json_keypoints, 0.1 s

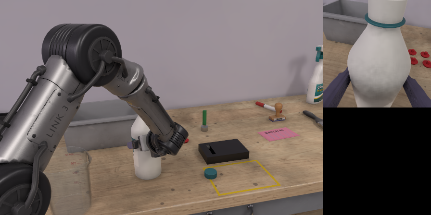R 468 -222 101, 87 16 -47, 18 -98 0, 80. Camera -249 -156 487, 92 -15 -36, -18 -98 -5
{"arm": {"points": [363.5, -241.2, 157.6, 458.9, -173.1, 101.4, 476.5, -271.5, 101.0]}}

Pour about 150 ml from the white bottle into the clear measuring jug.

{"arm": {"points": [363.6, -241.3, 156.0, 459.1, -173.4, 99.7, 476.6, -271.8, 99.4]}}
